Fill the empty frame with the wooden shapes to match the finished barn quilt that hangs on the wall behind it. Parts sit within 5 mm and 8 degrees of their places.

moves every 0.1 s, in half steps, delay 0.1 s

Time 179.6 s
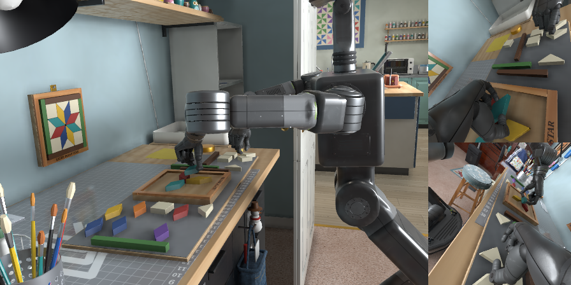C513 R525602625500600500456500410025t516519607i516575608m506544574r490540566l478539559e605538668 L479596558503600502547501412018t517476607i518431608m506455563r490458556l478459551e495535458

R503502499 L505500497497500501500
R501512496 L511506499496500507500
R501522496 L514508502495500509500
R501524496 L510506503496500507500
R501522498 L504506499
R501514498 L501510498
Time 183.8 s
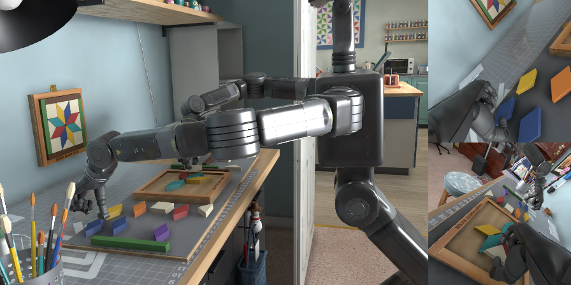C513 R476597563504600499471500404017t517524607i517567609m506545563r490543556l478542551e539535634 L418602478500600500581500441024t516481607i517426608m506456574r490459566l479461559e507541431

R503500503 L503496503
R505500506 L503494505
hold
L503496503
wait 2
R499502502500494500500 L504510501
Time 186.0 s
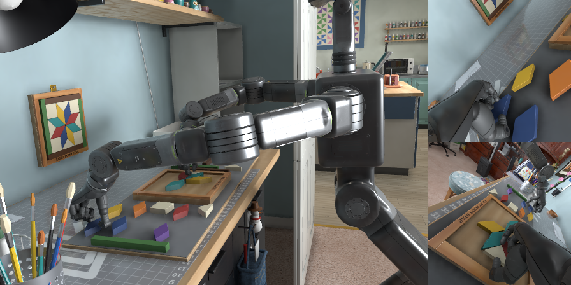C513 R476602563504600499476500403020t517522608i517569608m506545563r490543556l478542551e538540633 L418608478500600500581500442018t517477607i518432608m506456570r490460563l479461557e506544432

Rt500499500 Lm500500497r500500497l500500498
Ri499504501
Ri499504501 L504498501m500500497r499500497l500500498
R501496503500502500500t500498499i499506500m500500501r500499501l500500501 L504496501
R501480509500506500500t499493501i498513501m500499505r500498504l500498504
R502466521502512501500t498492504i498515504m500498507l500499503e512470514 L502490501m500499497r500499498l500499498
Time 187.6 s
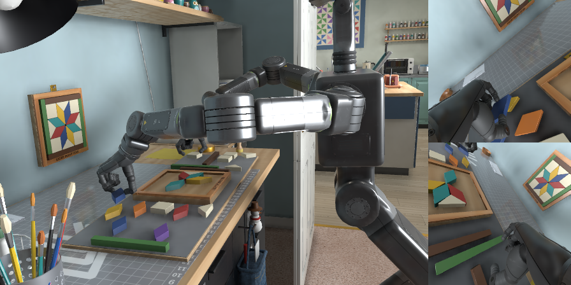C513 R474597614502600499404502473035t515512611i515582612m506543574r490540566l479540559e563523654 L431595502500600501596500472018t517477607i518432608m506455563r490457556l478458551e505534434

R496498635503582503500e524514516 L569498622502450501500
R498500623504576501500 L566498619502450501500
R499508592502558501500 L566498617503450499500
R501518557502538501500 L566498617503450499500e471498642
R500518527l500499501 L564498610503452499500e483498637
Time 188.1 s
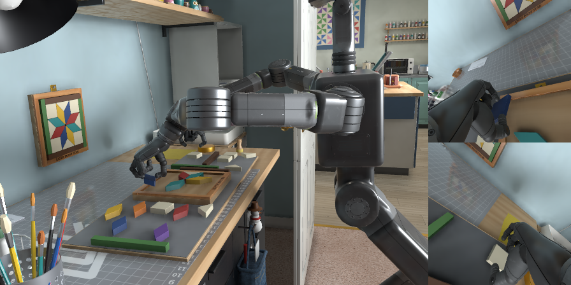C513 R473597645500600499407500537035t515512611i515582612m506543574r490540566l479540559e569525658 L448594533498600502599501515018t517477607i518432608m506455563r490457556l478458551e494533459

R501510509503506499500 L557498599502456501500e494504628
L544504574503468499500e500512601
R502498494 L531510549503478499500e503512570
L514510521
L506508506500496500500
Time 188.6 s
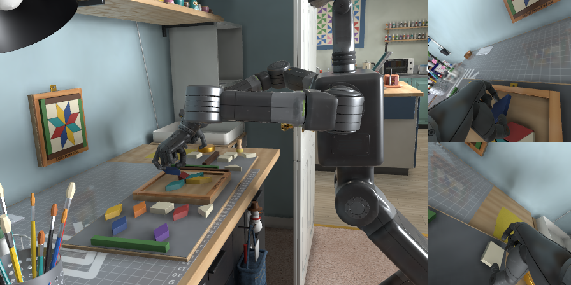C513 R473600649500600500411500545035t515512611i515582612m506543574r490540566l479539560e568527658 L460595555498600503589500546018t517477607i518432608m506455563r490457556l478458551e492534487

hold
hold
hold
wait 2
R501496496 L499498496
R500496494 L500500494
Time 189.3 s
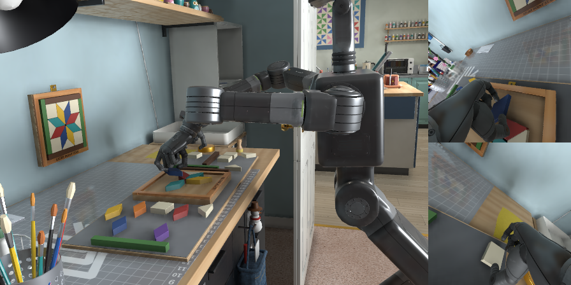C513 R473600649500600500410500545035t515512611i515582612m506543574r490540566l479539560e568527658 L461597556498600503588500547018t517477607i518432608m506455563r490457556l478458551e492535489

hold
hold
hold
R501510496 L503502497502502501500
R502522494500498500500 L504508495
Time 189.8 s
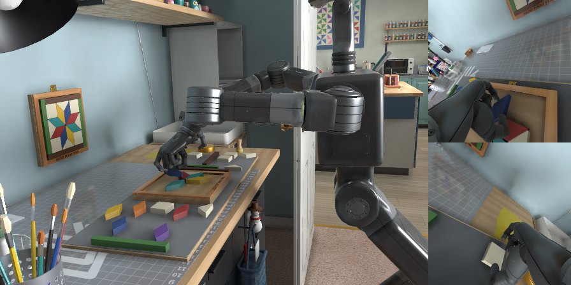C513 R473600648500600500410500545035t515512611i515582612m506543574r490540566l479539560e568527658 L460597556498600503588500547018t517477607i518432608m506455563r490457556l478458551e492535489

R502532494 L504516495
R501532496 L501518496
R501526496 L501514498
R503514499t501503496i501497496 L501510498
R503504499499500502500t501505495i501495495 L505506497
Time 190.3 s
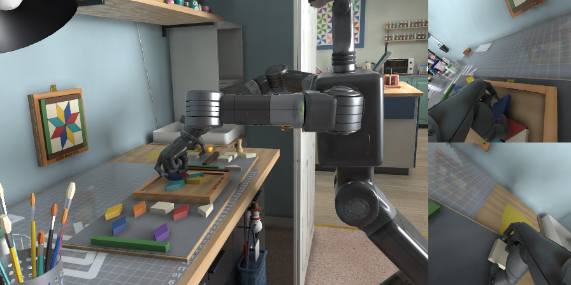C513 R473608648500600500410500544035t515512611i515582612m506543574r490540566l479539560e566530657 L461601556498600504589500547018t517477607i518432608m506455563r490457556l478458551e492537488

Ri501495496
Rt501505498i500496499 L507500498
Rt500502500i500498500l500500499 Lt501492497i500508497
Rt500505500i500494499m500500498r500500497l500501498 Lt500497499i500503499
Rt500509499i501490497m500500497l501500497 L503498499t500501500i501500500
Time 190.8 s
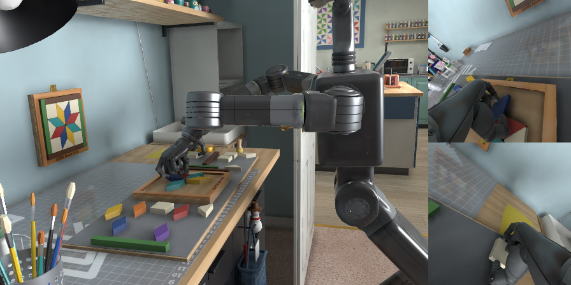C513 R473608648500600500410500544029t516517607i516578608m506543574r490540566l479539559e567531658 L461602556498600504588500547018t518476607i517432608m506455563r490457556l478458551e492538488

Rt500510498m500500497r500500497l501501497 Lt500502500i501499500
Rt501512497i502488497m500500497r500500497 Lt499503500i500498500
Ri502489497m500500497r500500497l501500498 Lt499503500i499497500
Rm500500497r500500497l500500498 Li500497500
Rm500500497r500500497l500500498 Li500498500
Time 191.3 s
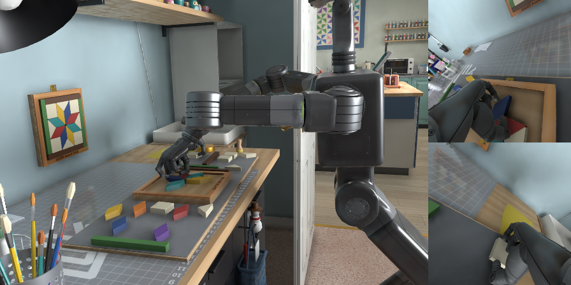C513 R473608648500600500410500544027t516518607i516577608m506543569r490540561l479540555e567531658 L462602556498600504589500547022t517480607i518429608m506455563r490457556l478458551e492538488

hold
R501496498m500500497r500501497l500501498
R501494498 L501496496t500502500i499497500m500500501r500500501l500500501
L497484491500502500500m500501505r500502504l500502504
R501490496m500501498r499501499l500501498 L489472480500504500500i499498499m500501506r500501504l501503504
R501474496 L471474453500510500500t500499499m500500506r500502506l500501504
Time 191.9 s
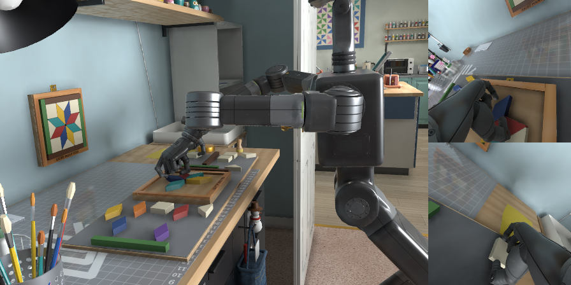C513 R473608648500600500410500544027t516518607i517577608m506543565r490541557l479541552e567531658 L461601555498600504589500546026t517482607i517426608m506455564r490458557l478459552e492537488

R500454492 L452486426498516499500m500500506l501500502e498484424
R497438468m500501499r500502499 L434494402498520499500m500500505r500500504e502486406
R492436432503496499500e482464484 L428498394498522499500m500501504r500500502l500500502e507490402
R484456395503494499500e459470471 L425498389498522499500r500500502l500500502
R479480370503492499500e442478459 L425498389497524501500r500500502
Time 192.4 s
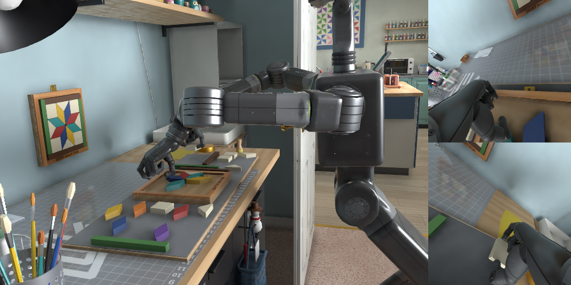C513 R472598642500600500410500543028t516518607i517577608m506545563r490543556l478542551e566526657 L449598538499600503594500534025t517481606i517425607m506456573r490459564l479460556e492534469

R480498356501492498500e432484450 L427498392497524501500r500500502l500500502
R478500353501492498500e423492438 L426498393498522499500
R478498353502492501500e426490433 L433498400498520499500
R478498353502492501500e425496424 L441502413498518499500l501501501
R478496355500490500500e427496417 L458508439499514502500
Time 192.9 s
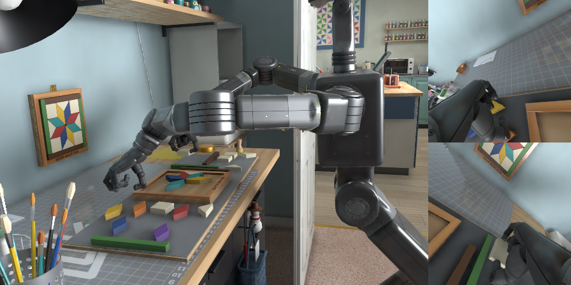C513 R467596607501600502407500537028t516518607i517577608m506545563r490543556l478541551e550522643 L430598511500600501599500515024t517481606i517425607m506457574r490459566l478460559e498534448

R479498357501492498500e430502409 L478516464500508500500
R481498366500492500500e438504410 L492514485
R483500378500492500500e447510414 L499508496
R489504409e462510432 L501500503499500502500
R495510442500496500500
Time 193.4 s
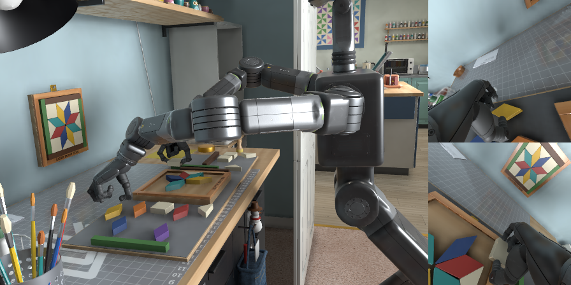C513 R461596573501600503405500530028t516518607i517577608m506545563r490543556l478541551e534522622 L424601501501600500600499508024t517481606i517425607m506457574r490460566l479461560e499536444

R498508474
R500504494 L503494503
hold
hold
hold
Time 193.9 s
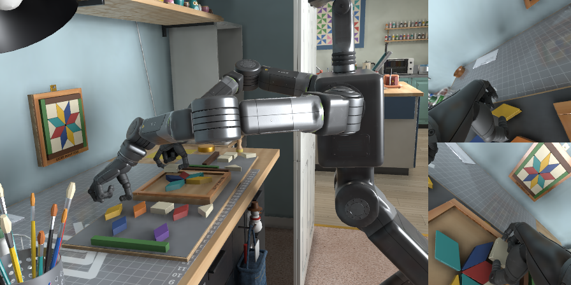C513 R460598565501600503404500528028t516518607i517577608m506545563r490543556l478541551e530523616 L424601502500600500600500508024t517481606i517425607m506457574r490460566l479461560e499536444

hold
hold
R503498503 L503498503
R505498506
L505496504
hold
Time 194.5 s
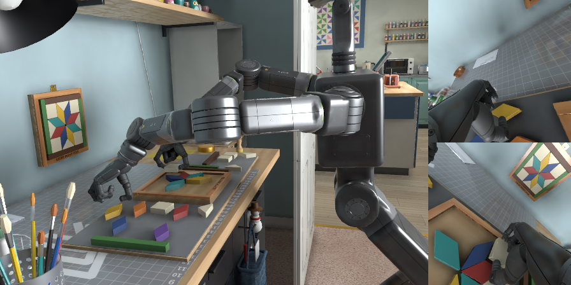C513 R460598565501600503404500528028t516518607i517577608m506545563r490543556l478541551e531523616 L424602502500600500600500508024t517481606i517425607m506457574r490460566l479461560e499536444

R502498501
hold
R502498501502500501500 L502500501
R501504503504500499500 L501508503
R501510503506498500500 L501520503
R501516503504498499500 L504526501
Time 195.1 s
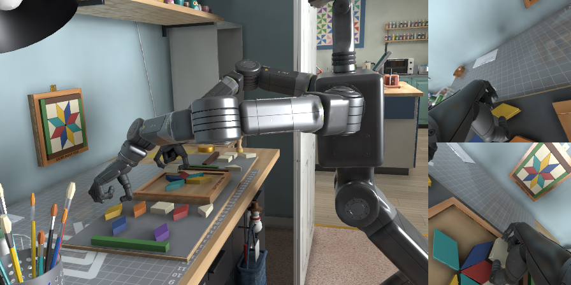C513 R460599565501600505404500528028t516518607i517577608m506545563r490543556l478541551e530524616 L424603502500600500600500508024t517481606i517425607m506457574r490460566l479461560e499537444

R501516503 L502524501
R504510501 L502514501
L502508501t500498500i500503500
R504498499 L504502501t500496500i500505500
R505498497 L504500501
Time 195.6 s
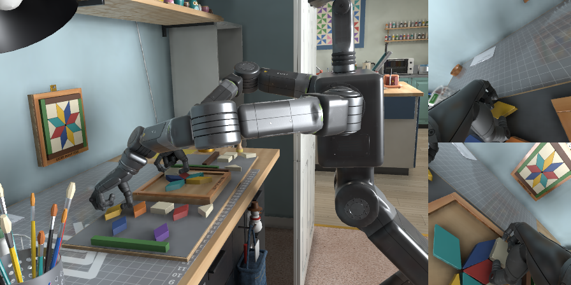C513 R460602565502600506404500528028t516518607i517577608m506545563r490543556l478541551e530525615 L424608502500600500600500508023t517480606i517427607m506457574r490460566l479461560e499539445

R505500497 Li500505500
R505500497t500508498i501491498 Li500504500
Rt500503499i500497499 Lt500502500i500501500
Rt500499500i500501500 Lt500498499i501504498m500500498r500500498l500499498
Ri500501500 Lt500493498i501508496m500500497r500500497l501500497
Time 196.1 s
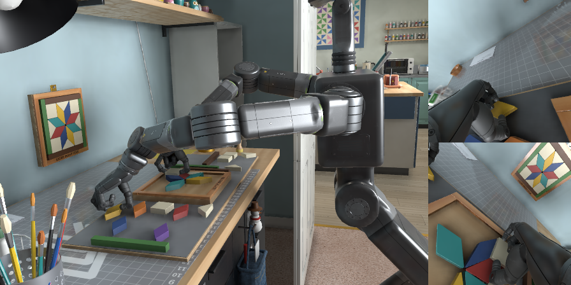C513 R460602565502600506404500528029t516518607i516577608m506545563r490543556l478541551e529526614 L424608502500600500600500508019t516478606i517431608m506457574r490460566l479461560e499539445

Rt500498501i500501501 Lt501492498m500500497l501500497
Rt499497502i499502502 Lt501490497i502511496m500500497r500500497l501500497
Rt499496504i499503505 Lm500500497r500500497
R502498501t499496504 Lm500500497l500500498
Rt499495504i500501502 Lm500500497r500500497l500500498
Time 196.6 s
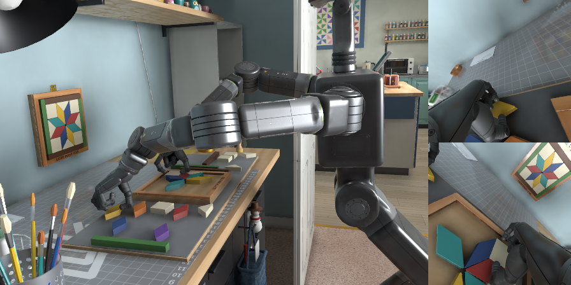C513 R460602564501600506404500528033t515516609i515582612m506545563r490543556l478541551e530525614 L424608502500600500600500508017t517477606i517431608m506457569r491460562l479461555e499539445

Rt499494504 L501496503
R504500501t500494503 Lm500500497r499500497l500499498
R506500502t500494502 L501494503
R507496504500502500500t501500497i500497496m500498512r500497510l501498509 L502490501m500500497r500499498l500499498
R514486510500506500500t502503495i501495495 L502476501
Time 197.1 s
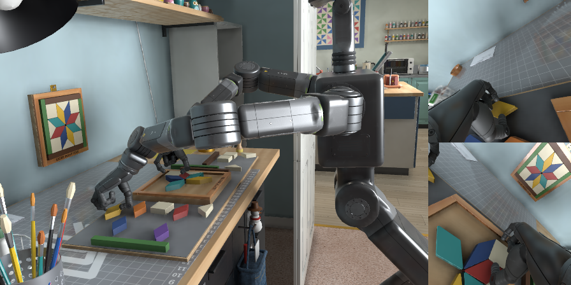C513 R460601564502600506404500528035t515513612i515582612m506545563r490543556l478541551e530525614 L424607502500600500600500508017t517477607i517431608m506457565r490460558l479460552e499539445

R523474522499514502500t501505495e509478513 L505460504
R548474548499530504500i501496498e520472529 L512440514500508500500m500498499r499499499l500499499
R571486574499546504500i500499499e526476544 L525430529500520500500
R590496595499558504500t500505499i500495499m500500498r500500499l500500499e535478557 L547448558500544500500
R598498604499562504500t501502500i500499500m500501500r500500501l500499500e538486560 L567474588503564499500r500498499
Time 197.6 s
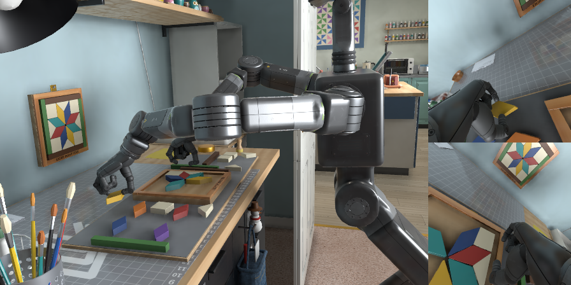C513 R471597575501600505413498550027t516518607i516576607m506543574r490540566l479539560e533520620 L427596505500600500600500499018t517476607i517431608m506455563r490458557l478459551e500535443

R601500607499566502500t501505499i501496499m500500499r500500499l500500499e542488561 L579496602503576497500
R601500607499566502500t501499500i500501501m500500501r500500501l500500501e546494562 L581498605503576499500
R599500606499568502500t500499500e549500563 L581500603503576499500
R601498607497568501500e558502568 L583498605503576499500
R601498607498568499500e563500566 L575496596503572497500
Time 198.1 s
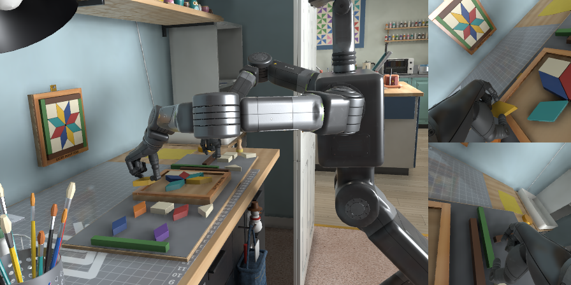C513 R495597601499600503453497588024t517520606i517574608m506543574r490540566l479539560e545518636 L446595530502600501579499439018t517476607i517431608m506455563r490457556l478458551e499534444

R601498607498566499500e572502566 L566500583505562497500
R601500607498566499500e580510567 L549506559504544499500
R602500605498566499500e585514562 L532510539503528499500
R595500599500564500500 L516512517501514498500
R584504587500556500500 L505506506
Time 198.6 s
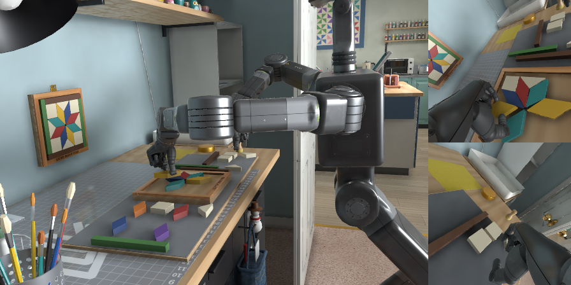C513 R519597627499600500508500600024t516520606i517574608m506543574r490540566l479539560e564519653 L459596547504600501548500412018t517476607i517431608m506455563r490457556l478458551e496536452

R561514561500540500500
R537524535499524497500
R515520513501510498500
R503510503
hold
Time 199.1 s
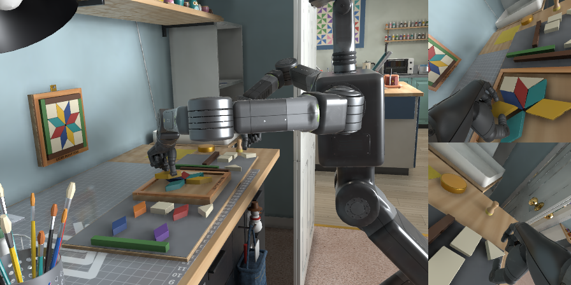C513 R530601639500600500533500595024t516520606i517574608m506543574r490540566l479539560e577524661 L459597547504600502548500412018t517476607i517431608m506455563r490457556l478458551e496537453

hold
R503498499
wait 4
R501498496 L501498496
hold
hold
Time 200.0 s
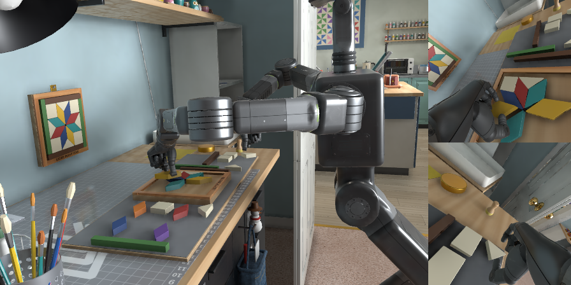C513 R530602639500600500533500595024t516520606i517574608m506543574r490540566l479539560e576524661 L458597547504600502548500412018t517476607i517431608m506455563r490457556l478458551e496537453

hold
R501508498500508500500 L501504498499502502500
R501520498500514500500 L501512498499504504500
R501526498500512500500 L501518498499504504500
R501524498 L501518498
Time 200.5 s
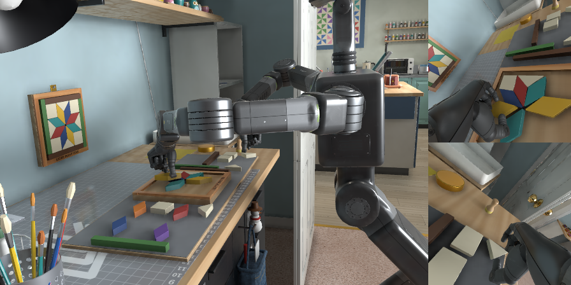C513 R530604638500600500538500592024t516520606i517574608m506543574r490540566l479539560e575525660 L458599547502600501546500411018t517476607i517431608m506455563r490457556l478458551e496538452

R501516498e492500498 L503514499
R503510499t500502500i500497500 L503510499
R501502498t500504500i500495500 L507504498
Ri500495500 L511502499
Ri501495500 L513500500
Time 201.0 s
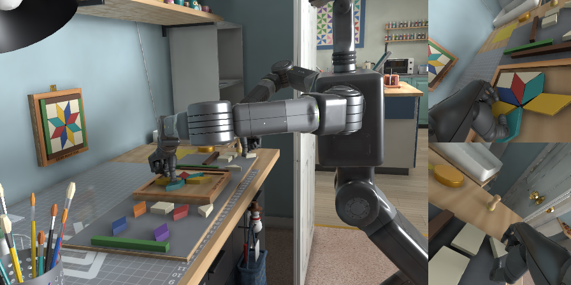C513 R530608638500600500539500592020t516522606i517571608m506543574r490540566l479539560e573526660 L459602547502600501546500411018t517476607i517431608m506455563r490457556l478458551e496540453

Rt501503500i501496500 L511498499t500493497i501508497
Rt500499500i500499500 Lt500497499i500503499
Rt500502499i500497498m500500499r500500499l500500499 L503498499t500501500i500499500
Rt500506498i501493497m500500497r500500497l501500497 Lt500502500
Rt501509497i502491496 Lt500503500i500498500
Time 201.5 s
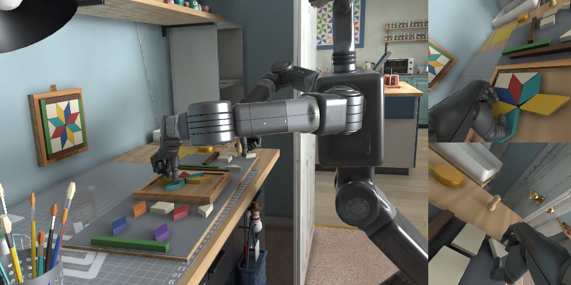C513 R530608638500600500539500592017t517523606i517568607m506543574r490540566l478539559e573526660 L460602547502600501546500411019t517477607i517431608m506455563r490457556l478458551e496540452

Rm500500497r500500497 Li500497500m500501502r500501502l500501501
Rt501510497i502489496m500500497r500500497l501500497 Lt500501500m500502506r500503503l500501503
Rm500500497 Lm500502507r500502507l501502506
Rm500500497r500500497 Lm500501507
Rm500500497r500500497l500500498 Lt499499500i499500500m500500505r500500504
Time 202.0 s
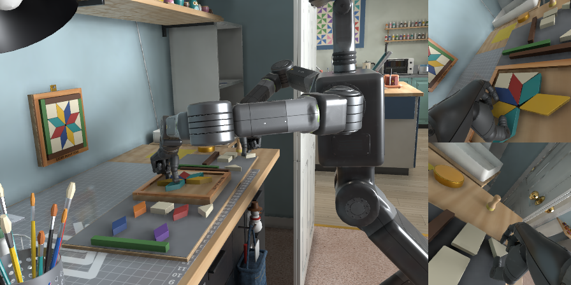C513 R530608638500600500539500592017t517524607i518568608m506544569r490540561l479539555e573526660 L460602547502600501546500411022t517479607i517428608m506457569r490459561l479460555e496540452

R503498499 L503496499t499501500i499498500r500500502l500500502
R503496499m500500497r500501497l500500498 L505484491r500500502l500500502
R503492499 L507472477500498500500m500500501
R503476499 L513474445500492500500r500500502l500500502
R499458496m500501498r499501499l500501499 L521486412500486500500m500500501e534484423
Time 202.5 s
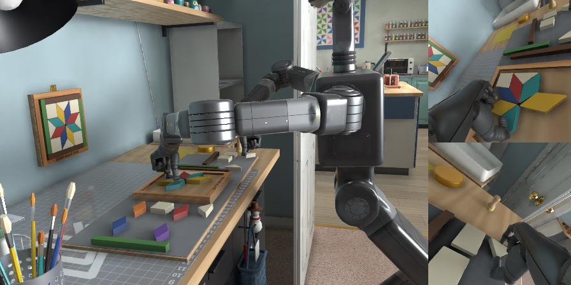C513 R530607638500600500539500592017t517524607i518568608m506544565r490541557l479539552e573526660 L461599544502600501547500411024t516480607i516426608m506457573r490459565l479461558e497539450

R489440482500492500500 L527496385499482502500r500501501
R473432465500482500500 L530496375499480502500
R446452437500466500500r500501499l500501499e449464468 L531498372497478501500
R424478414500452500500 L531500372498478499500
R412496399498444499500 L528500383500482500500
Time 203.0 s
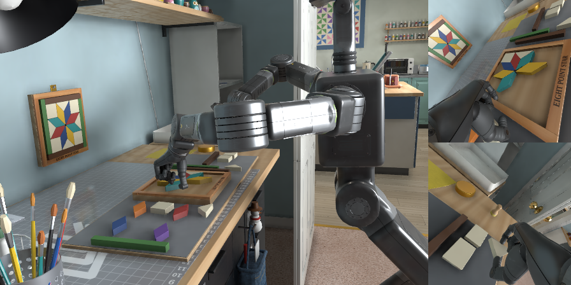C513 R522595630500600500523500597017t517524607i518568608m506545563r490542556l478541551e570520657 L468598515500600501561500421024t516480607i516426608m506457574r490460566l478461560e510537427

R412500398497442501500 L526504397500484500500
R412500399497442501500e425488437 L518510428497488501500
R414498400499442502500 L513518458
R413498402499444504500 L507516483498498499500
R411498401497442503500 L504508495
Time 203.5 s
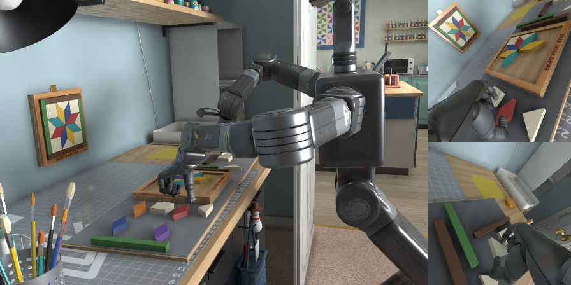C513 R500595604500600499474501597017t517524607i518568608m506545563r490542556l478541551e549517641 L472601496499600500569501427024t516480607i516426608m506457574r490460566l478461560e527540411

R411498401497442503500e450504438
R412498399499442504500e453502435
R412498399499442504500e456508434
R411498401499442504500e461512438
R411498401497444503500e464520441
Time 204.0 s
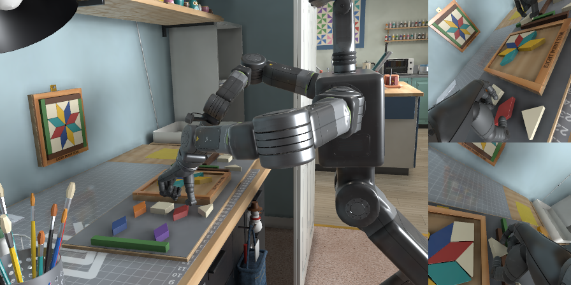C513 R477595578500600498431501573017t517524607i518568608m506545563r490542556l478541551e536518625 L472602496500600500569500428024t516480607i516426608m506457574r490460566l478461560e527540411

R413496402497444503500e465524439
R419500410497446503500e470524441
R428498421498452506500
R446504444498466506500
R467510465499478504500
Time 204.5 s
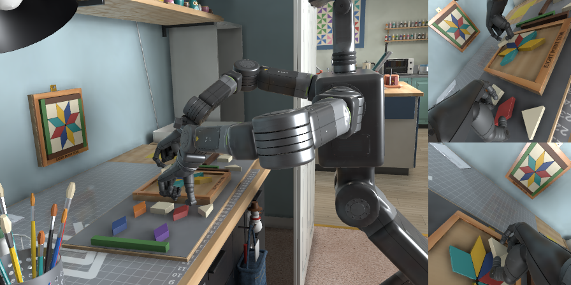C513 R457595555500600497406501535017t517524607i518568608m506545563r490542556l478541551e528523610 L472602496500600500569500428024t516480607i516426608m506457574r490460566l478461560e527540411

R483508486
R497504497
R501500503
hold
hold
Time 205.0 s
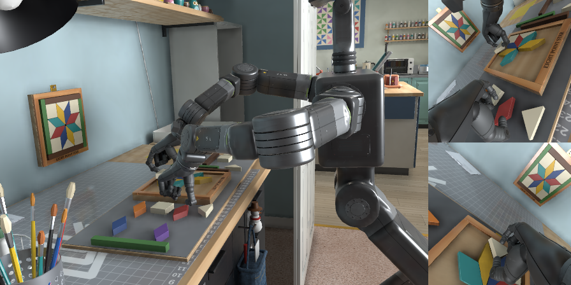C513 R454597552499600497404500529017t517524607i518568608m506545563r490542556l478541551e527527606 L472602496500600500569500428024t516480607i516426608m506457574r490460566l478461560e527540411

hold
hold
hold
R505498504 L503498505
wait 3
R500500506503500499500 L504508501
R497504510507502498500 L504518501
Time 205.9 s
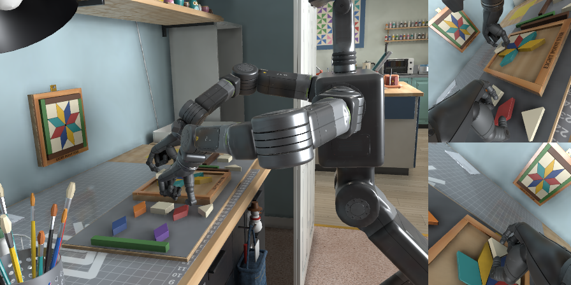C513 R454597552499600497404500529017t517524607i518568608m506545563r490542556l478541551e527527607 L472602496500600500569500428024t516480607i516426608m506457574r490460566l478461560e527540411

R497506510 L504526501
R501506504 L502524501
R503510505 L502518501
R503514503 L501508503t500497500i500503500
R503514503 Lt501494500i501505500
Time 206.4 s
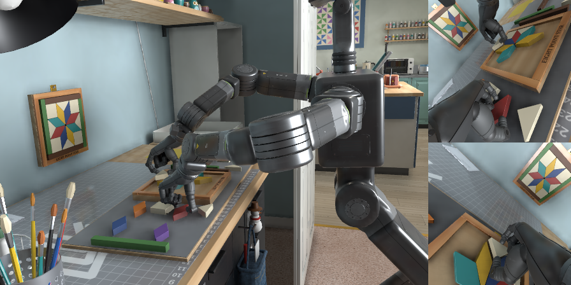C513 R453599553500600500405500530017t517524607i518568608m506545563r490542556l478541551e526528605 L472607496500600500569500428024t516480607i516426608m506457574r490460566l478461560e526541412

R502512501 L502500501i501505500
R506506500 Li501505500
R509502499 Lt500501499i500502499
R509498499 Lt500497498i501506498m500500498r500499498l501500498
R506498500t500508497i501492497r500501500 L504498501t500492497i501509496m500500497r500500497
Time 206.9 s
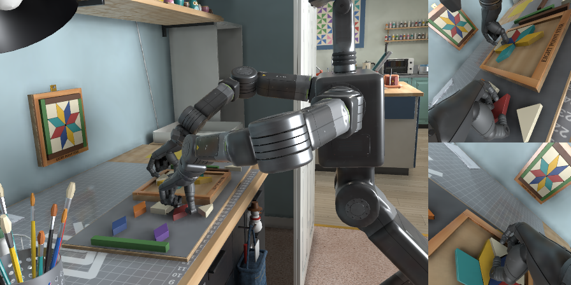C513 R454602553500600500405500530017t517524607i518568608m506545563r490542556l478541551e526529606 L472608496500600500569500428018t517476607i517430608m506457574r490460566l478461560e526541412

Rt500503499i500497499 L504496501m500500497r500500497l501500497
Rt500499500i500501500r500499500 L502494501t501489497i502510496m500500497r500500497
Rt500498500r500499500 Lm500500497r500500497l501500498
R504494501t500499500 L501490503m500500497r500500497l501500498
R508478507t499497500i499504500m500499503r500499502l500499501 L503472503m500500497r500500497l500500498
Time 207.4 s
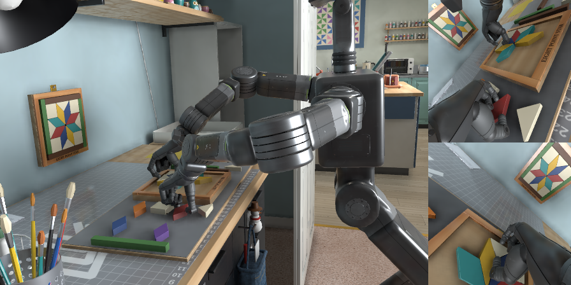C513 R455602553500600500405500530018t517523607i518568608m506545563r490542556l478541551e526529606 L472608496500600500569500428017t517476607i518431607m506457569r490460562l479461556e526541412

R515464519t498492500i498509499m500499507r500499503l500499503e509470518 L504452508500498500500e503482497
R536466553t498489505i498512504m500498507r500499507l501498506e523464553 L503438532500488500500m500500497r500499497l500500498
R559482587t499492504m500500506e538468587 L505436566501476498500
R574494613m500500505r500500504e554478611 L504456608503462499500
R579498623r500500502l500500502e567480615 L504480637503452499500m500499498r499499499l500499499
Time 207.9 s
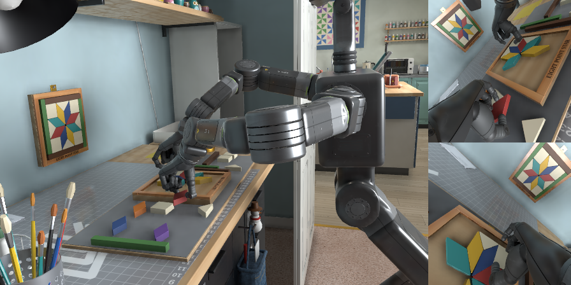C513 R461597562499600500405499530034t515513611i516580611m506543570r490540562l479539556e531523616 L473597501500600501574500433017t517476607i518431607m506457565r490459558l479461553e523537414

R582498626r500500502l500500502e578482612 L504496644503450499500
R583496624r500500502e588488607 L503496631504452499500
R586498623r500500502l500500502e600498604 L505504598504462499500m500499499r500499499l500499499
R586500623e610502597 L505510564503476499500
R584496622e620508587 L501508530500488500500
